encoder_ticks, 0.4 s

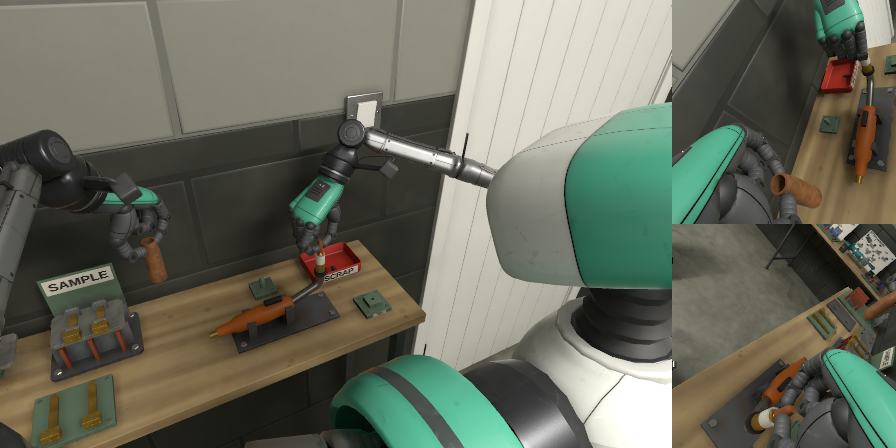R joints 96 12 -74 65 112 -82 -56, 518 71 151, 0 -1 -100, -33 94 -1, 0, tips 18 35 106, 19 55 107, 7 44 71, -10 40 63, -21 39 57. L joints -49 108 75 87 118 -74 -31, 528 351 242, 0 0 -100, -70 72 0, 8, tips 18 -31 108, 18 -63 109, 6 -45 63, -10 -43 56, -22 -42 51. Torso joints 227. Base. Camera -53 342 639, 73 -39 -56, -47 -88 1
3138,2186,1203,2786,3319,1110,1407,0,18,35,106,19,55,107,7,44,71,-10,40,63,-21,39,57,1489,3279,2898,3038,3390,1204,1700,8,18,-31,108,18,-63,109,6,-45,63,-10,-43,56,-22,-42,51,227,0,0,2048

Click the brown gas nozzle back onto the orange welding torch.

3211,2336,1086,3112,3028,1355,2194,0,18,42,103,20,50,104,7,44,66,-10,40,58,-21,40,53,1490,3279,2899,3038,3389,1203,1701,0,19,-58,89,24,-36,89,6,-45,63,-11,-43,55,-21,-41,51,227,0,0,2048
